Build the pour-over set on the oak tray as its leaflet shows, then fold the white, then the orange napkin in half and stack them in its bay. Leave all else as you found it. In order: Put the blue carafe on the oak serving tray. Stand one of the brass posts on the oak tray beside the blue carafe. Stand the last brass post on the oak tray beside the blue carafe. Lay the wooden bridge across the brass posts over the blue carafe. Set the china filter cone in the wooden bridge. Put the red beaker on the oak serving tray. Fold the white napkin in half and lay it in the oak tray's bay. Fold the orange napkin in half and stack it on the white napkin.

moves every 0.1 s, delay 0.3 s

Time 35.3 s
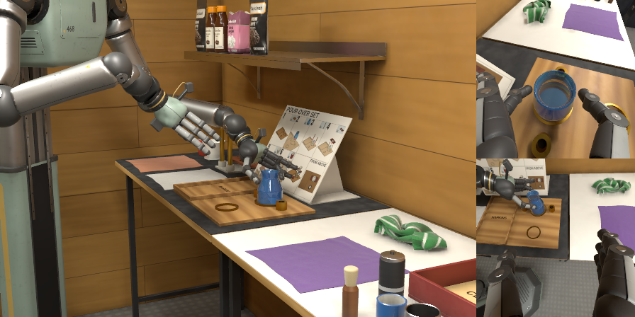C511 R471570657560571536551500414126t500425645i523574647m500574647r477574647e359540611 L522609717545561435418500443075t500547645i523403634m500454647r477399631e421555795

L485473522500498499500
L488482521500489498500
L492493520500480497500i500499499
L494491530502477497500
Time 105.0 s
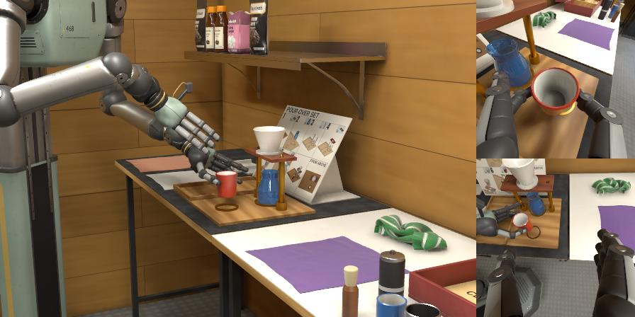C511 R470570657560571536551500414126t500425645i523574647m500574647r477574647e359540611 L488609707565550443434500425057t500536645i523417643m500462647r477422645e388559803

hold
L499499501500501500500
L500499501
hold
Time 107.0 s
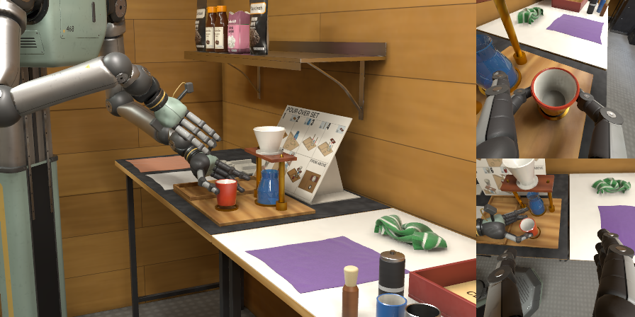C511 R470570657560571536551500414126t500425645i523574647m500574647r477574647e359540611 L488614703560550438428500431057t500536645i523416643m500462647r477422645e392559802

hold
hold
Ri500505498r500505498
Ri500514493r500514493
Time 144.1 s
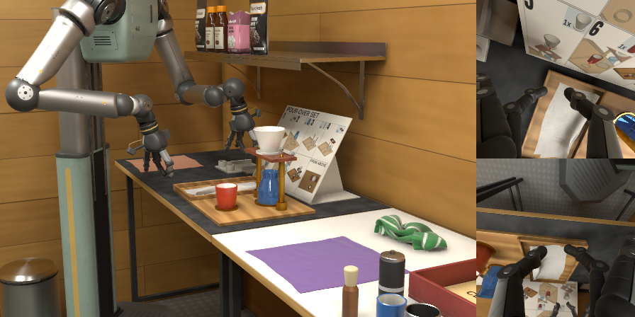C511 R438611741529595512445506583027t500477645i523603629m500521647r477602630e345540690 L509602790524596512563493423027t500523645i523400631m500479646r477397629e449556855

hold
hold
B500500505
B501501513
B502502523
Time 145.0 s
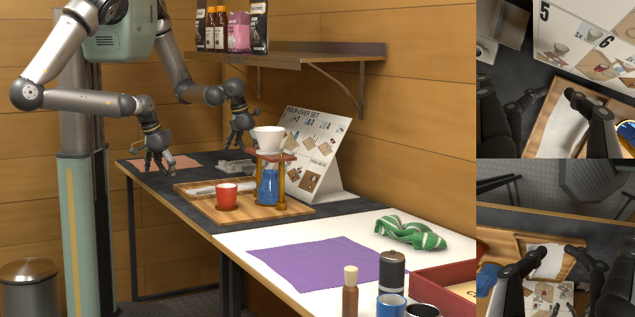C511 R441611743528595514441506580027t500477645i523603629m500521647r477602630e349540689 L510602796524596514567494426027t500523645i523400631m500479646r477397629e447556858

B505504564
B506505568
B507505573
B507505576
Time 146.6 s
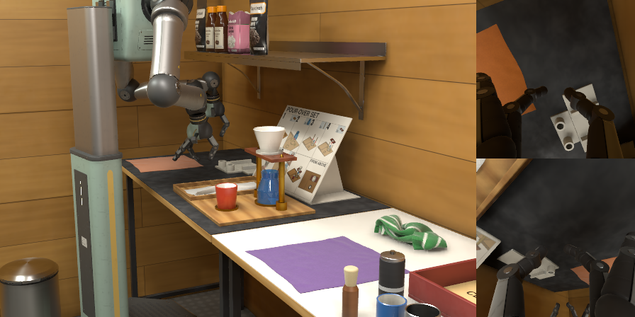C511 R466611807509595530401506510027t500477645i523603629m500521647r477602630e444540702 L473602893506596526600494500027t500523645i523400631m500479646r477397629e386556888

B502501526
B501501516
B501501507
hold
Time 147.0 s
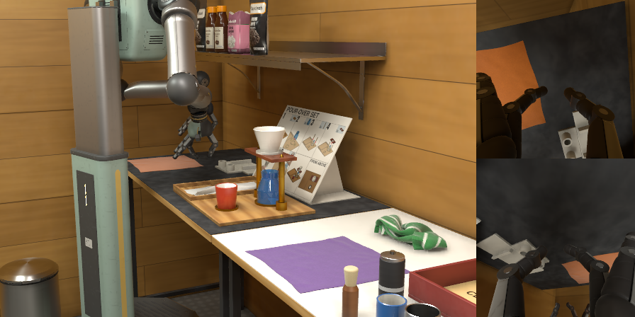C511 R465611818505595531400506498027t500477645i523603629m500521647r477602630e457540711 L461602904503596527599494513027t500523645i523400631m500479646r477397629e374556888

hold
R492502508499502501500t500499500m500501500 L496502498499498500500t500502500m500498500
R484504517498504501500t500496500m500504500 L492504496498497500500t500505500m500494500
R475506527496505502500t500492500m500508500 L487508495496495501500t500509500m500491500
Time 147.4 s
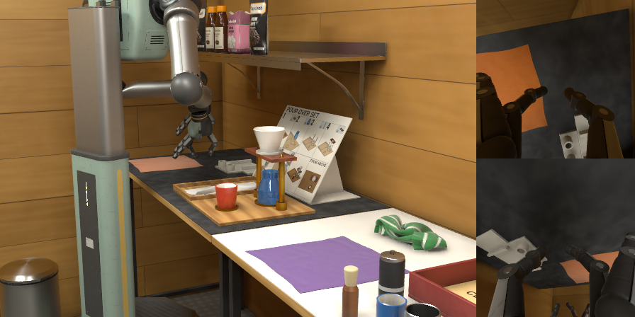C511 R464611819504595531400506496027t500477645i523603629m500521647r477602630e460540713 L459602906502596527599494515027t500523645i523400631m500479646r477397629e372556888

R469508533495505503500t500489500m500510500 L483510495495494501500t500511500m500489500
R465508539494503503500t500488500m500512500 L477512495494493501500t500512500m500489500
R465508539493500502500t500490500 L471512496494492501500
R464506541493496501500 L462513498494492501500
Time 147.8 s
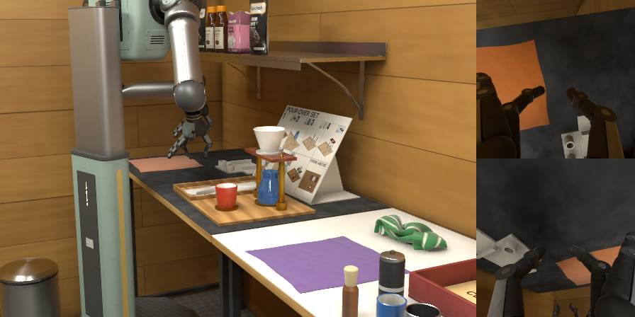C511 R457614828503596527400503501036t500473645i523603629m500526647r477602630e462545721 L455605904500597523598495520038t500528645i523400631m500473646r477397629e370556886

R465504540493492501500 L454513501494493500500
R470502535493487501500 L450512503495495500500
R474501531493483500500 L447511505495495499500
R481499525494481499500 L449510507496496499500
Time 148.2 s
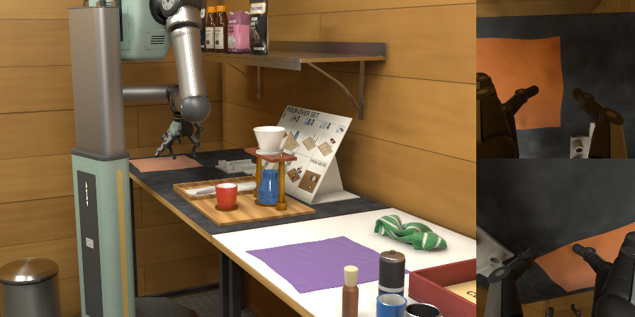C511 R442617845501599517400502499056t500462645i523603629m500536647r477602630e463557745 L441611903497599514595499531056t500538645i523400631m500464646r477397629e361558879

R486498519496481499500 L455509506496497499500
R492498513497485499500 L466505505
R495499508498489500500 L476503503499499500500
L489501502
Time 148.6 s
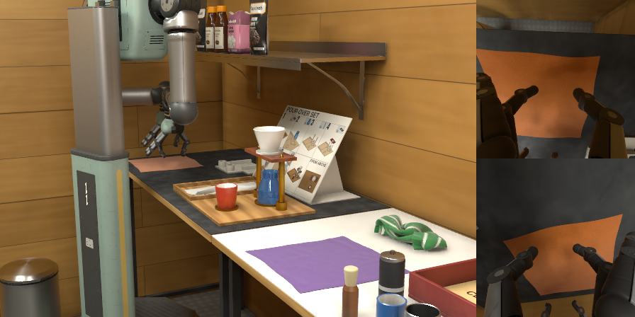C511 R432618858499600507404500474057t500461645i523603629m500536647r477602630e453562764 L419616905498600506593500538057t500538645i523400631m500464646r477397629e347559864

R499499500500499500500
L500499499
hold
hold
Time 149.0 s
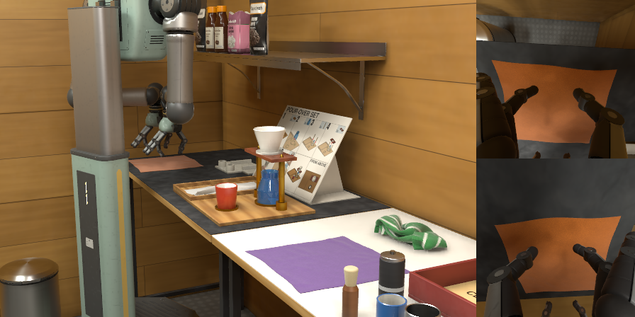C511 R430617861498600504408500461057t500461645i523603629m500536647r477602630e449562771 L411617907499600503592500539057t500538645i523400631m500464646r477397629e344559854

hold
L501499498
R501499498
L501499498
hold
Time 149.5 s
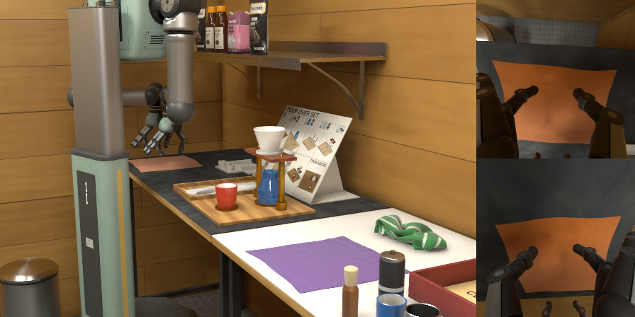C511 R430617861498600504408500461057t500461645i523603629m500536647r477602630e449562771 L411617907499600504592500539057t500538645i523400631m500464646r477397629e343559854

hold
hold
R497507495 L497506499
R495514491500501500500 L495512498500501500500
R496517490500502500500 L496515496500502500500
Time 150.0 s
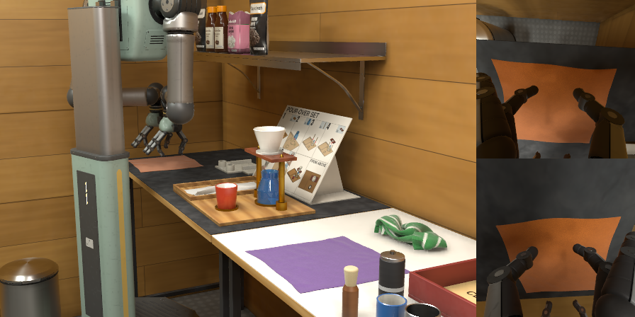C511 R430617861498600504408500461057t500461645i523603629m500536647r477602630e449562771 L411617906499600504592500539057t500538645i523400631m500464646r477397629e343559855

R496518490500502500500 L496515497500502500500
R497516493 L497514498
R499512497 L499512499
R500510499 L499510499
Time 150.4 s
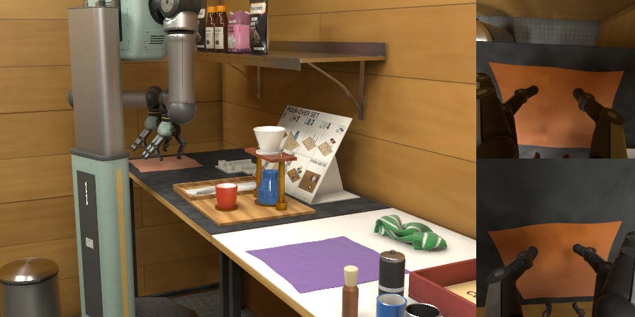C511 R429622858498600504407500462057t500461645i523603629m500536647r477602630e451562769 L410622906499600503593500537057t500538645i523400631m500464646r477397629e346559849

R500509500 L499509499
R499505499
L499502499
Rm500501500 Lm500499501
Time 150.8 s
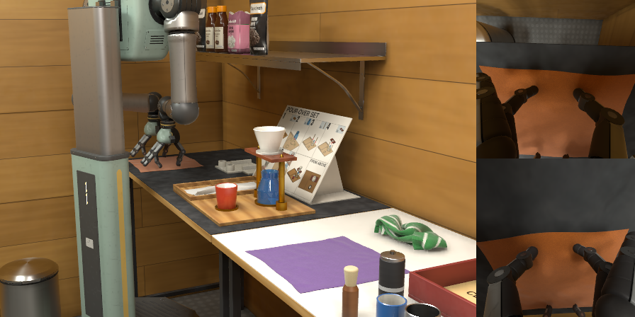C511 R428628857498600504407500463057t500461645i523603629m500536647r477602630e453562768 L409627906499600503593500536057t500538645i523400631m500464646r477397629e351560842

R500502499
Rt500502500m500499500 L500502499t500498500i500498498m500501501
R500502500t500505500m500495501 L500502498t500495500m500505501
R499502502t500509500m500491501 L500502497t500492500m500508500
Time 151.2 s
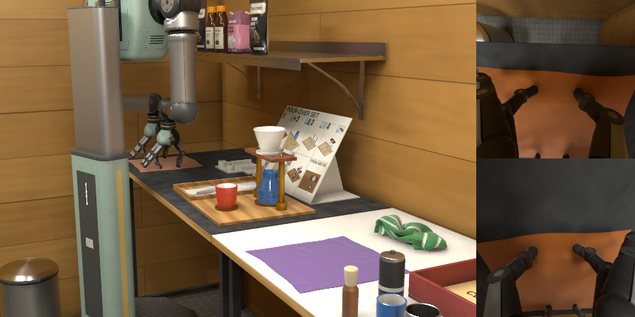C511 R428629857498600504407500463057t500461645i523603629m500536646r477602630e453562769 L409628906499600504593500537057t500538645i523400631m500464646r477397629e353560841

Rt500512500m500488501 L500502496t500489500m500512500
Rt500512500m500488500 Lt500488500m500512500
Rt500512500m500499500 Lt500488500m500499500
Rt500512500 Lt500488500
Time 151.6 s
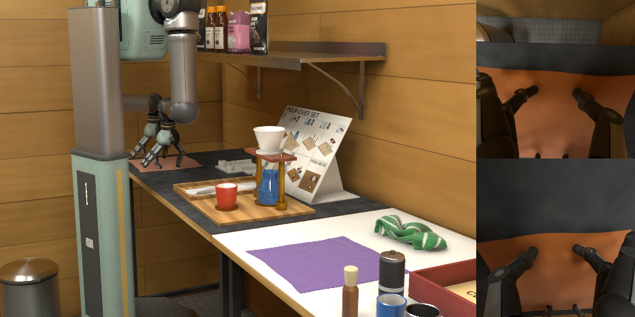C511 R428629857498600504407500463054t500463645i523603629m500535646r477602630e453562769 L409628906499600504593500536054t500536645i523400632m500464646r477397629e352560842

Rt500505499m500497499 Lt500493500m500501500
Ri500498501m500490498r500499500 Lt500497499i500498498m500508499r500502501
Rt500505497i500495505m500485497r500496503 Lt500495498i500501501m500514498r500506505
Rt500505498i500494505r500493506 Li500505504m500514498r500506505
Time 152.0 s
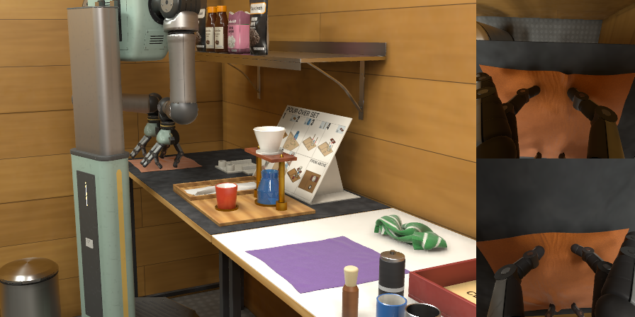C511 R428629857498600504407500463043t500473646i523603629m500534647r477602630e453562769 L409628905499600504593499536044t500528645i523400632m500466647r477397629e352560842

Rt500506499i500494505m500491499r500494505 Lt500493498i500507505m500510498r500506505
Rt500507499i500494505r500495503 L498502498t500492498i500507505m500507499r500506505
Ri500494505m500497500r500496503 Li500507505r500507505
Rt500507499i500493505m500497500r500497502 Lt500493499i500507504m500504500r500507504
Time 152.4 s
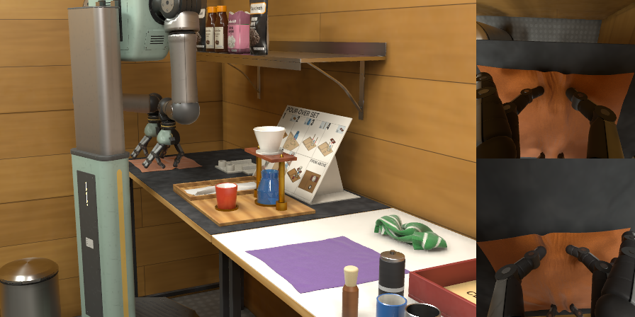C511 R428629858499600504407500464029t500476644i523599632m500522645r477595635e454562770 L410628905499600504593499537032t500526645i523402634m500476645r477402632e352560841

Rt500507499m500497500r500495503 Lt500494499i500506504m500503500r500507504
Rt500507499m500497500r500498502 Lt500494499m500503500r500507504
Ri500497502m500497499r500498501 Lt500494499i500504502r500507504
Rt500506499i500497502m500497499r500497501 Lt500494499i500502501m500503499r500507504
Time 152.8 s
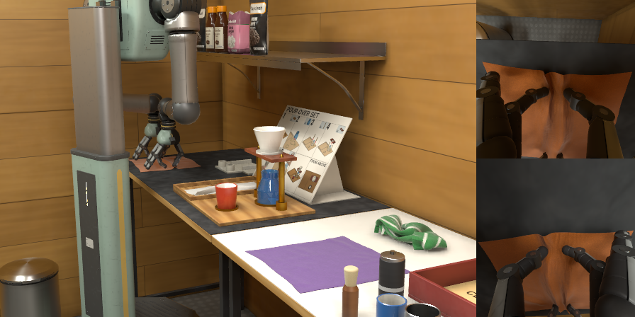C511 R428629858499600504407501464021t500479644i523592638m500517644r477590639e454562770 L410628905499600504593499537022t500521644i523411640m500482644r477409638e353560841

Rt500506499i500497502m500497499 Lr500507503
Rr500496502 Lt500495500i500502501m500503500
Rt500505499m500498500r500495502
Ri500500499m500498500r500495503 Lm500502500r500501501
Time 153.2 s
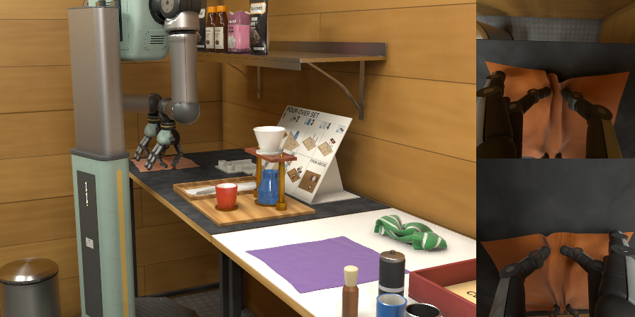C511 R428629858499600504407500464014t500483644i523587641m500514644r477586641e454562770 L409628905499600504593499537015t500517643i523417643m500485644r477417643e352560841

Rt500504499r500496502 Lt500495499i500502501m500503500
Rt500504499i500499500m500498500r500497501 Lt500494499
Ri500495502 Lm500503500
Rt500504500i500494503 Lt500495499i500501500
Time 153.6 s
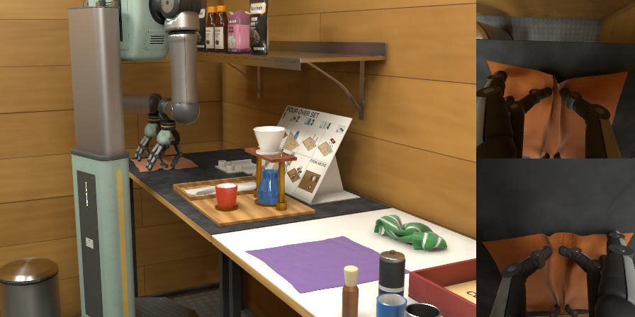C511 R428629858499600504407500464008t500486643i523585642m500512643r477581644e453562770 L410628905499600504593499536011t500516644i523418644m500487644r477422645e352560841

Rm500498500 Lt500495499m500503499
Rt500504500i500496502 Li500501500
Rt500504499m500498500 Li500502501
Rt500495502i500523485m500505503r500520488 Li500501500m500500501r500498499
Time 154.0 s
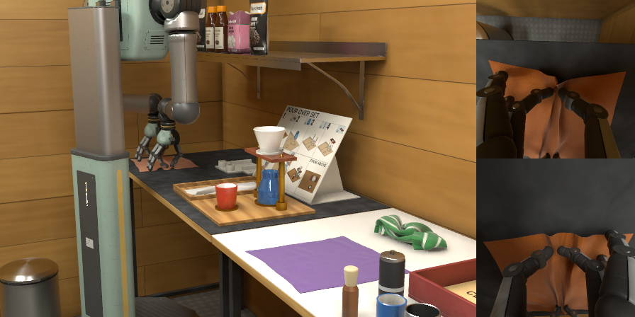C511 R428629858499600504407500464005t500488643i523581643m500510643r477578645e453562770 L410628905499600504593499536006t500513643i523419644m500490644r477422645e352560841

Rt500494502r500525484 Lt500499500i500497498m500498501r500495497
Rt500493502r500519488 Li500493496m500497502r500492496
Rt500493502r500511492 Lt500500501i500490495r500490495
Rt500493502m500503501 Li500490494m500497501r500490494
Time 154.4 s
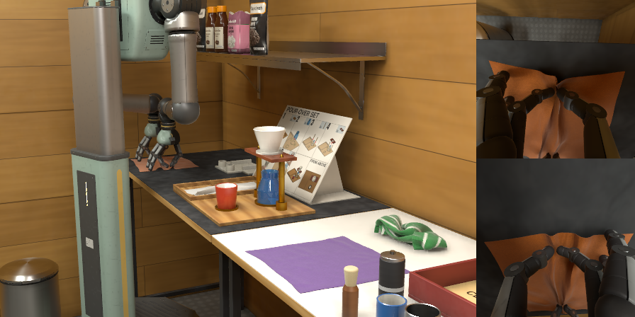C511 R428629858499600504407500464005t500488644i523589639m500511645r477586640e453562770 L410628905499600504593499536002t500511643i523421645m500491644r477422645e352560841

Ri500501499 Lt500500501i500491494r500491494
Rt500493503m500504502 Li500492495m500498501r500492495
Rt500493503 Li500493496r500493495
Rm500504502 Li500495496
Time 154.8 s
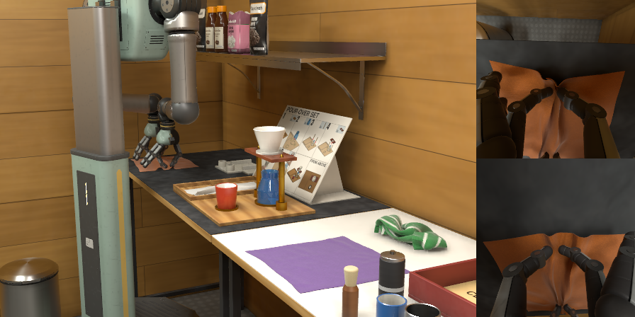C511 R428629858498600504407500463009t500486644i523602630m500512646r477603629e453562769 L409628905499600504593499536006t500511644i523411639m500488645r477411639e352560841

Rt500493503m500504502 Li500497498m500499500r500496497
R501499499t500489502m500508501 Li500497497
R501494499500500499500t500484502m500513501 Lr500494495
R501490499t500481500m500516500
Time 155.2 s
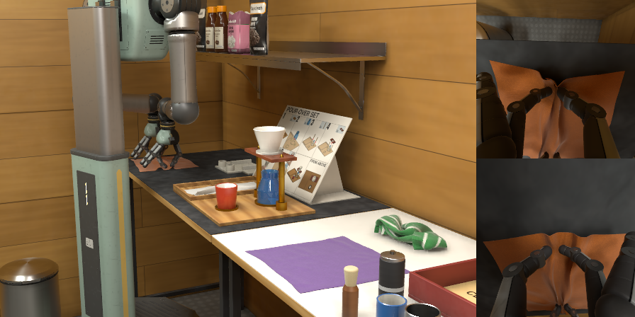C511 R428629858498600504407500463010t500485645i523602629m500513646r477603629e453562770 L409628905499600504593499536007t500511644i523403634m500487646r477405636e352560841

R500487499t500490499m500511499 Lr500497497
R498489499t500493498m500508499 Lt500501501i500496496r500497497
R497491499t500495499m500508500
R497494498t500492499m500509500
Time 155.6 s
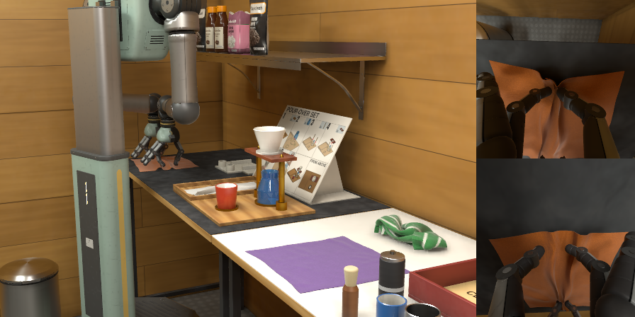C511 R428626858499600504407501463038t500470646i523602629m500526647r477603629e453562769 L410628905499600504593499536007t500511644i523403634m500486646r477402633e352560841

Rt500490500m500511500
R498499498t500491500m500509500
R497499499 Li500495496
R497499499
